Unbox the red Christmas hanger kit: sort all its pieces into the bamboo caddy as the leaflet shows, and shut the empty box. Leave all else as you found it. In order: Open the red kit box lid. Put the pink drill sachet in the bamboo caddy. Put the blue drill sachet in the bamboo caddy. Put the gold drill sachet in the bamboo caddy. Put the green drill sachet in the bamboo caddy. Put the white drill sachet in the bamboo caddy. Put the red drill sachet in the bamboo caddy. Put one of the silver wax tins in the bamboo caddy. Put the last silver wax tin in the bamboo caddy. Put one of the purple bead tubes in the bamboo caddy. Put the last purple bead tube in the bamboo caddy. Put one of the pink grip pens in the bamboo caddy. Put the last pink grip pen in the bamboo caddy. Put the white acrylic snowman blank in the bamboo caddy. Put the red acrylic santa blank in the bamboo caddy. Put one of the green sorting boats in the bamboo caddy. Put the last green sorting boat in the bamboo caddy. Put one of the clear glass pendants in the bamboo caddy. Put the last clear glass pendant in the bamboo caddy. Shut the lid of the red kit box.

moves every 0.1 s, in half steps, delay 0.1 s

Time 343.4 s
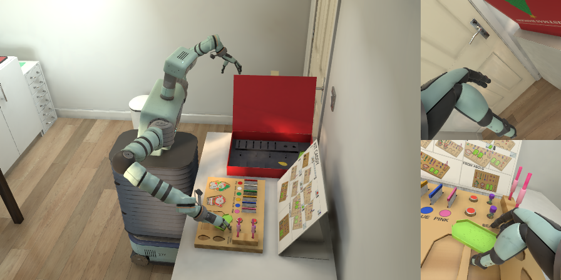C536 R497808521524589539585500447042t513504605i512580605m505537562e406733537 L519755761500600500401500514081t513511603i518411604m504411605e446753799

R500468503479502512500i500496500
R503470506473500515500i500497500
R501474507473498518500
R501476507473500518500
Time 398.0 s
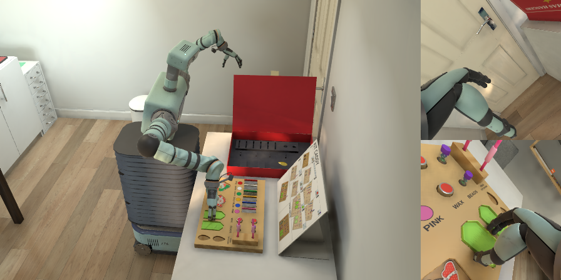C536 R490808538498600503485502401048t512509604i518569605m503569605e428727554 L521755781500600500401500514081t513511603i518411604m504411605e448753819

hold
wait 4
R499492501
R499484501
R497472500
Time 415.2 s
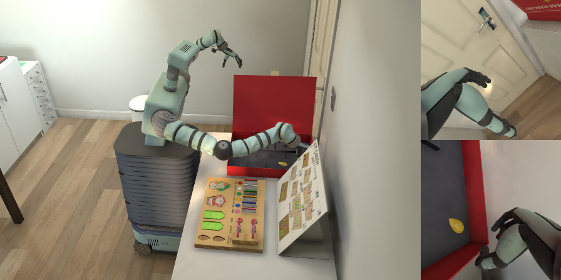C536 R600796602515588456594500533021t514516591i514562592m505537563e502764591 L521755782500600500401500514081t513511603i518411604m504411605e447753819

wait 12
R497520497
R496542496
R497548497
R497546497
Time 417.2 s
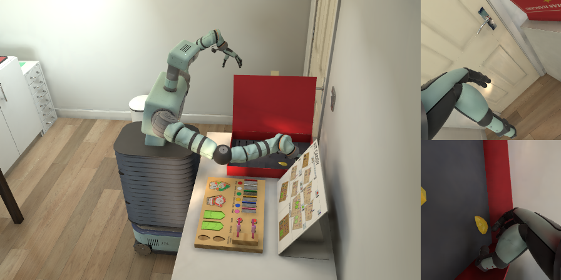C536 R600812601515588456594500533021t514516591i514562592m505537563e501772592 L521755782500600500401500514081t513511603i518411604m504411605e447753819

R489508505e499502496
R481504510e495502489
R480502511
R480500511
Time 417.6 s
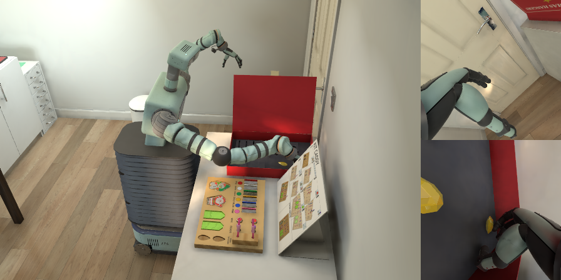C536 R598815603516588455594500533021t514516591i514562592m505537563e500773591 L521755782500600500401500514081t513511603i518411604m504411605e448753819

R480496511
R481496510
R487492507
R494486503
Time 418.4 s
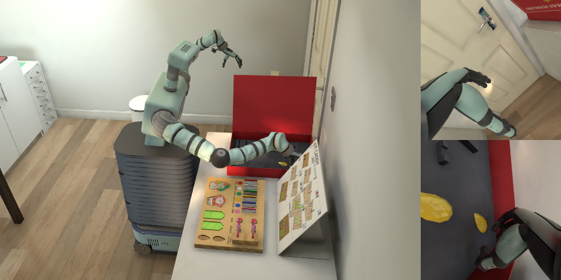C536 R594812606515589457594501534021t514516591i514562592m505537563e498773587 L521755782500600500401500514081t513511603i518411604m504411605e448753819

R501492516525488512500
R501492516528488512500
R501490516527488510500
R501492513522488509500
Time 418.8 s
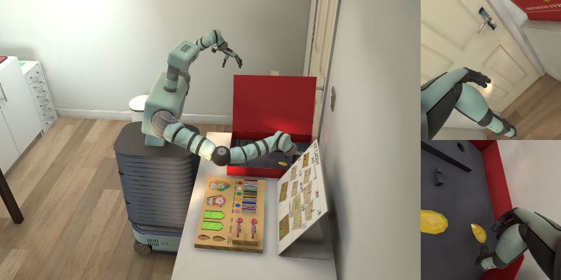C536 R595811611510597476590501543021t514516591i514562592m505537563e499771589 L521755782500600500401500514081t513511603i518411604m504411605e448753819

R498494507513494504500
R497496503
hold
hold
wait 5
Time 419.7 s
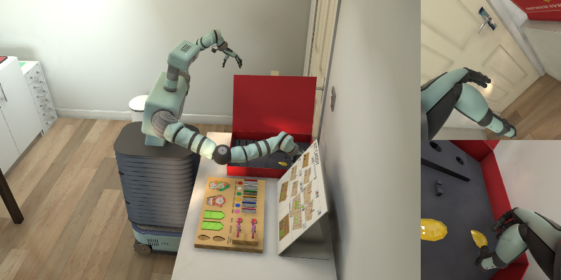C536 R595810613508598484589500546021t514516591i514562592m505537563e500771591 L521755782500600500401500514081t513511603i518411604m504411605e448753819

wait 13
R500506497500490500500
R501516499501482501500
R500524497503486500500
R499524499501494499500
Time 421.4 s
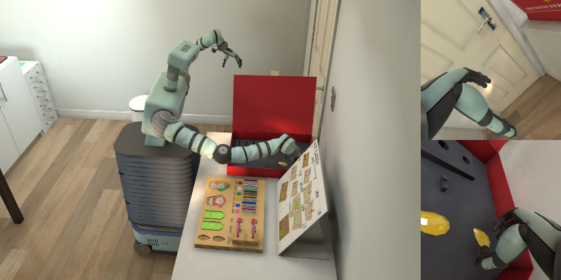C536 R596813612509599486585500553021t514516591i514562592m505537563e501771592 L521755782500600500401500514081t513511603i518411604m504411605e448753819

R496514499
hold
hold
Rt500503500i500497500
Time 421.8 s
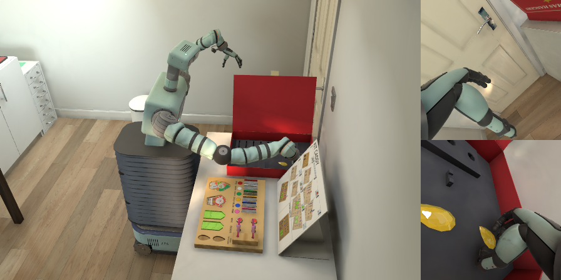C536 R596816612510599486584500555021t514516591i514563592m505537563e501773593 L521755782500600500401500514081t513511603i518411604m504411605e448753819

Rt500505500i500495500
hold
Ri500495500
Ri500495500
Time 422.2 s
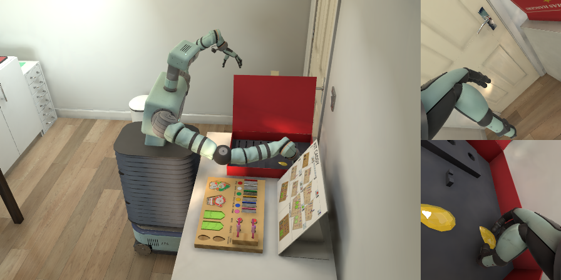C536 R596816612509599486584500555015t514520591i514558591m505537563e501773593 L521755782500600500401500514081t513511603i518411604m504411605e448753819

Rt500502499i500495500
Ri500500501
Rt500500499i500499499m500500499
Rt500502499i500497498m500500497
hold
Rt501503499i501496499m500500497
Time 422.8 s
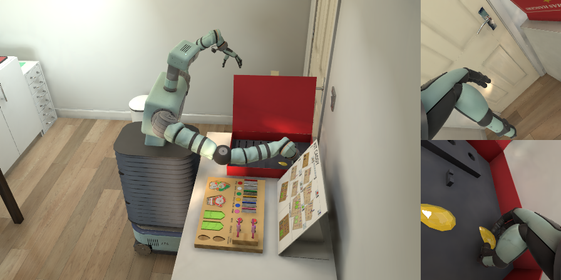C536 R596816612509599486584500555012t514521590i515555591m505537561e501773593 L521755782500600500401500514081t513511603i518411604m504411605e448753819

Rm500500497
hold
Rt500502500i500496499m500500497
hold
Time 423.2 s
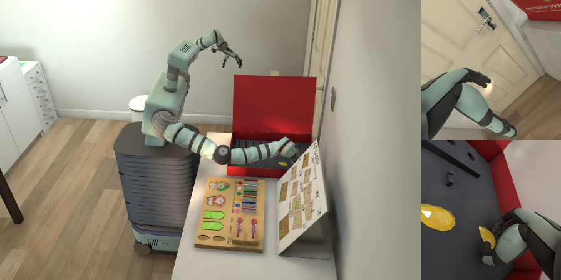C536 R596816612509599486584500555010t514523590i515555591m505537558e501773593 L521755782500600500401500514081t513511603i518411604m504411605e448753819

R499490499
R499470499m500501498
R497442500
R497414500t500501499i500498499m500500499
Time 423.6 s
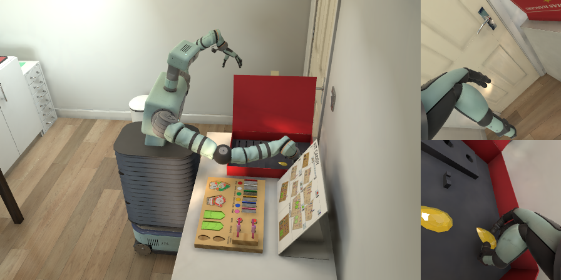C536 R596814612509599486584500555010t514523591i515554591m505537555e501772593 L521755782500600500401500514081t513511603i518411604m504411605e448753819

R496398499m500499501
R496392499m500499502
R490394496500502500500
R475402485500508500500
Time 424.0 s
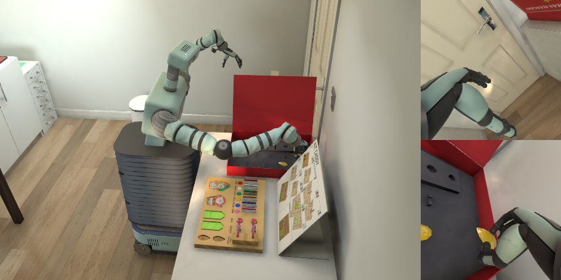C536 R596793612510599486584500555010t514523590i515554591m505537555e502763591 L521755782500600500401500514081t513511603i518411604m504411605e448753819

R457420472500518500500e477464456
R433452456501528501500
R417478446501534501500
R413492442501536501500m500500501
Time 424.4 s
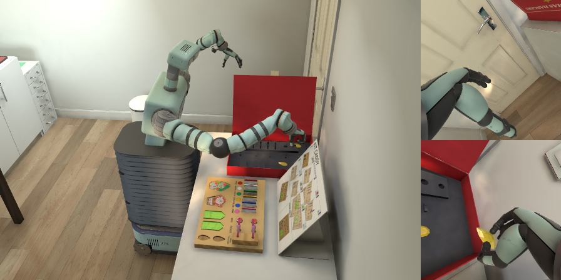C536 R587776607508598484590500543010t514523590i515554591m505537556e496755581 L521755782500600500401500514081t513511603i518411604m504411605e447753819

R415498443501536501500i500497499
R416500445501536501500t500503499i501496499m500500499
R417502443500536503500i501495499
R420504444500536503500
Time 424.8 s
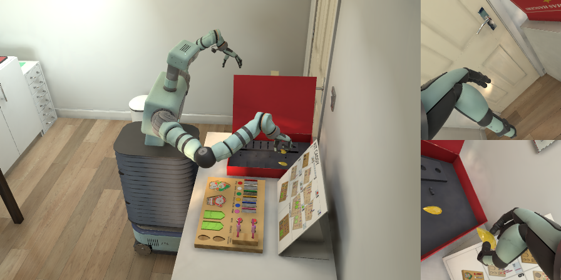C536 R568775594504599483599499517010t514523590i515554591m505537557e481754565 L521755782500600500401500514081t513511603i518411604m504411605e447753819

R422504442500536500500m500501499
R425504442500536500500m500501499
R425506442500538503500
R427508442500538503500
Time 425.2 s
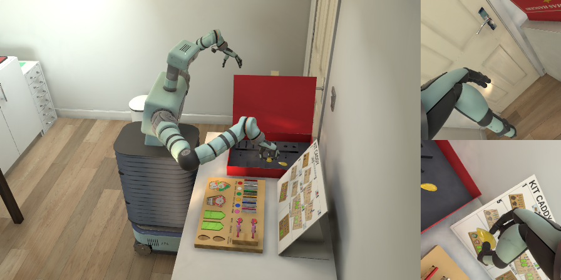C536 R551777582500598483599499489010t514523591i515554592m505537555e464748555 L521755782500600500401500514081t513511603i518411604m504411605e447753819

R430508442501536501500
R433508439501536501500
R436508440501536501500
R440508441500536503500
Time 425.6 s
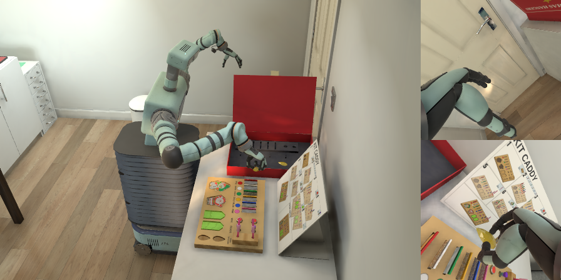C536 R535779569494599484592499462010t514523591i515554592m505538555e449740552 L521755782500600500401500514081t513511603i518411604m504411605e447753819

R443508441499536501500
R446510441500536500500
R447510440500536500500t500501499i500497498
R450512440499536501500t500502499i500496498
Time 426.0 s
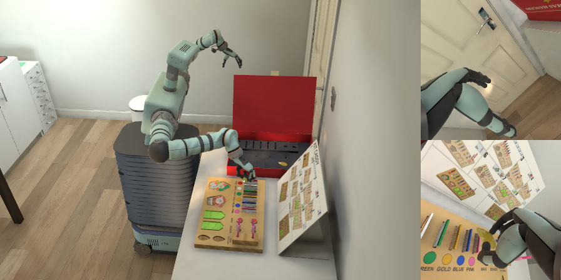C536 R523781556490599487578500438010t514523591i515554592m505538555e437732552 L521755782500600500401500514081t513511603i518411604m504411605e448753819

R453512440499536501500
R456512440500536500500t500503499
R457512438500536500500t500502499i501496498
R460514439499536501500t500503499
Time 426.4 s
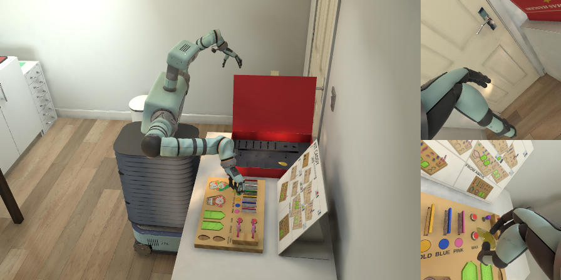C536 R512785542486599490558500418010t515523591i515554592m505538555e431727554 L521755782500600500401500514081t513511603i518411604m504411605e448753819

R463516439499536501500
R463516439500536500500
R466516439500536500500
R467518437499536501500
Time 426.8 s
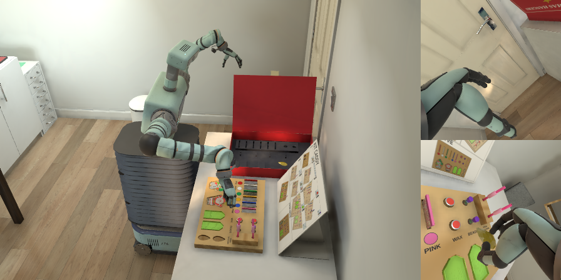C536 R505788530484599494536500407010t515523591i515554592m505538555e430726554 L521755781500600500401500514081t513511603i518411604m504411605e448753819

R470522437499536501500
R470524437499536499500
R471532439499534499500
R475548443499532501500
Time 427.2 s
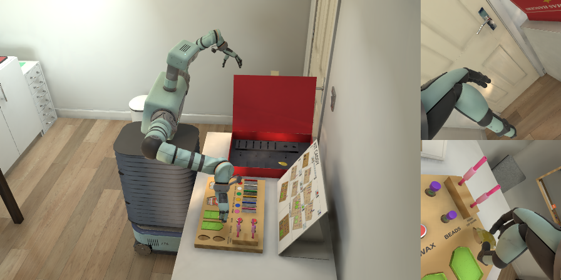C536 R497794515483599500505500400010t515523591i515554592m505538555e432729553 L521755781500600500401500514081t513511603i518411604m504411605e448753819

R480560456499526501500
R488558476
R494542491499504499500
R497518500t500502499
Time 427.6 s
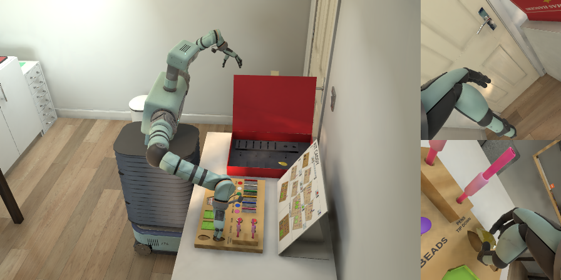C536 R493805505483598503487500401010t515523591i515554592m505538555e436737551 L521755781500600500401500514081t513511603i518411604m504411605e448753819

Rt500501499i500497498
Rm500499501
Rm500499502
hold
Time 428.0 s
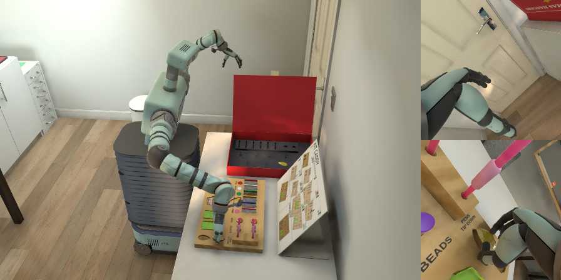C536 R493809505483599502486500401010t515523591i515554591m505537555e437739551 L521755781500600500401500514081t513511603i518411604m504411605e448753819

hold
R500496503
R501496504
hold
hold
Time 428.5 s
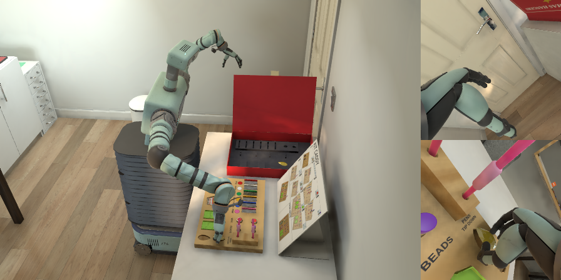C536 R493809505483599502486500401010t515523591i515554591m505537557e437739551 L521755781500600500401500514081t513511603i518411604m504411605e448753819

hold
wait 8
R494500503497506494500
R493502504496512487500
R494500503497512489500
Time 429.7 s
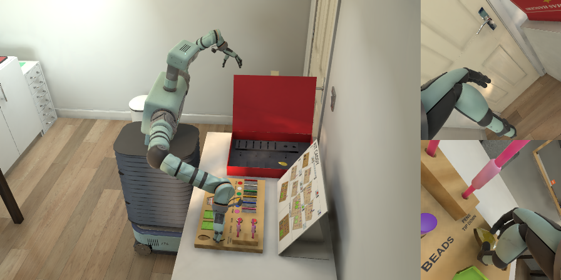C536 R493810505486599502483499401010t515523591i515554591m505537557e437738551 L521755781500600500401500514081t513511603i518411604m504411605e448753819

R496498501499508493500
R496498501
hold
hold
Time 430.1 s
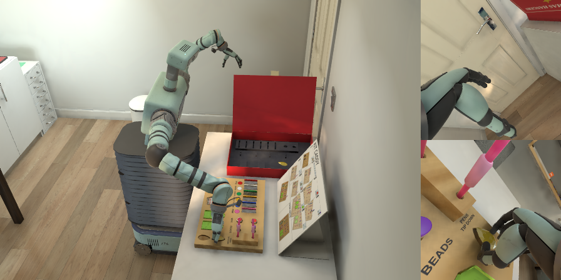C536 R493810506491600501478499402010t515523591i515554591m505537557e436737551 L521755781500600500401500514081t513511603i518411604m504411605e448753819

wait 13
R499498501500502500500
R501498501501506501500
R500502500
R499506501i500498499
Ri500499500
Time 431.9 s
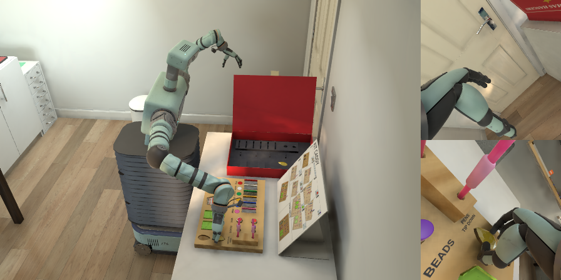C536 R493810506490599502476500403010t515523591i515554591m505537557e437739551 L521755781500600500401500514081t513511603i518411604m504411605e448753819

Rt500499500i500501500
Rt500498500i500501500
R497498500t500497500i500502500
Rt500497500i500503500
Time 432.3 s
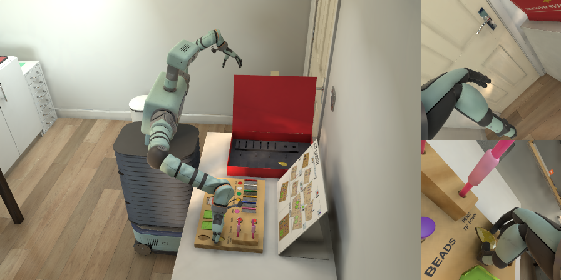C536 R493811506490599502476500403011t515522591i515555591m505537557e437739551 L521755781500600500401500514081t513511603i518411604m504411605e448753819

Rt499497500i499505500m500500501
Ri499505500
Ri499504500
hold
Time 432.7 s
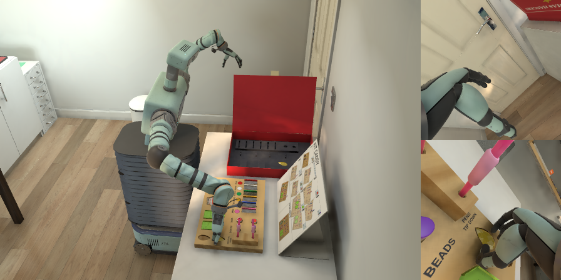C536 R493811506490599502476500403017t514518591i514559591m505537557e437739551 L521755781500600500401500514081t513511603i518411604m504411605e448753819

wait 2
R499496501
R499490501
R499482501i500499500m500500501
R499468501m500500503
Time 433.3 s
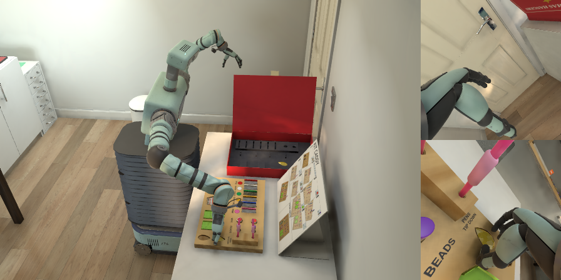C536 R493811506490599502476500403018t514518591i514561591m505537557e437739551 L521755781500600500401500514081t513511603i518411604m504411605e448753819

R497454500m500500504
R497438500
R497428500m500500502
R499436501
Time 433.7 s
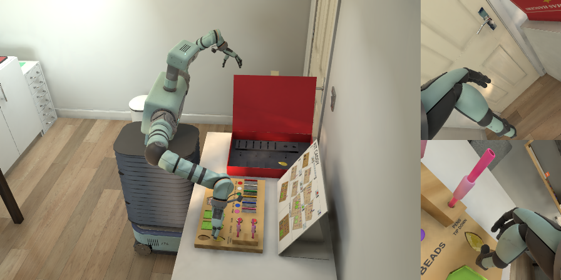C536 R493804506490599502476500403018t514518591i514560591m505536561e435734552 L521755781500600500401500514081t513511603i518411604m504411605e448753819

R499452501
R500474500
R499490499
hold
